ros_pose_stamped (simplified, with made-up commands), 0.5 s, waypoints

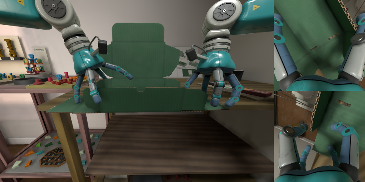R 405 -199 26, -26 10 -96, 88 -39 -28, 70, tips 0 -42 123, 43 0 123, 0 41 123, -42 0 123. L 449 99 38, 7 -38 -92, -99 -16 -1, 126, tips 0 91 111, 90 0 112, 0 -91 111, -91 0 111. Base. Head 0 17. Camera 170 0 125, 96 0 -30, 0 -100 0
right_pose: {position: {x: 0.4047, y: -0.1994, z: 0.0261}, orientation: {x: -0.830, y: -0.539, z: 0.083, w: 0.114}}
right_gripper: {position: 0.0703}
right_thumb: {thumb_x: 0.0000, thumb_y: -0.0425, thumb_z: 0.1232}
right_index: {index_x: 0.0426, index_y: 0.0000, index_z: 0.1234}
right_middle: {middle_x: 0.0000, middle_y: 0.0413, middle_z: 0.1227}
right_ring: {ring_x: -0.0422, ring_y: 0.0000, ring_z: 0.1235}
left_pose: {position: {x: 0.4495, y: 0.0988, z: 0.0376}, orientation: {x: 0.747, y: -0.634, z: 0.154, w: 0.126}}
left_gripper: {position: 0.1261}
left_thumb: {thumb_x: 0.0000, thumb_y: 0.0905, thumb_z: 0.1112}
left_index: {index_x: 0.0901, index_y: 0.0000, index_z: 0.1116}
left_middle: {middle_x: 0.0000, middle_y: -0.0911, middle_z: 0.1111}
left_ring: {ring_x: -0.0907, ring_y: 0.0000, ring_z: 0.1113}
base: {forward: 0.0000, left: 0.0000, turn_left: 0.000}
head: {pan: -0.001, tilt: 0.300}

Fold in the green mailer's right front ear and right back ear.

right_pose: {position: {x: 0.4108, y: -0.1900, z: 0.0207}, orientation: {x: -0.899, y: -0.414, z: 0.067, w: 0.126}}
right_gripper: {position: 0.0737}
right_thumb: {thumb_x: 0.0000, thumb_y: -0.0420, thumb_z: 0.1232}
right_index: {index_x: 0.0424, index_y: 0.0000, index_z: 0.1235}
right_middle: {middle_x: 0.0000, middle_y: 0.0446, middle_z: 0.1233}
right_ring: {ring_x: -0.0419, ring_y: 0.0000, ring_z: 0.1235}
left_pose: {position: {x: 0.4503, y: 0.0989, z: 0.0341}, orientation: {x: 0.745, y: -0.634, z: 0.160, w: 0.130}}
left_thumb: {thumb_x: 0.0000, thumb_y: 0.0899, thumb_z: 0.1115}
left_index: {index_x: 0.0904, index_y: 0.0000, index_z: 0.1116}
left_middle: {middle_x: 0.0000, middle_y: -0.0919, middle_z: 0.1105}
left_ring: {ring_x: -0.0902, ring_y: 0.0000, ring_z: 0.1115}
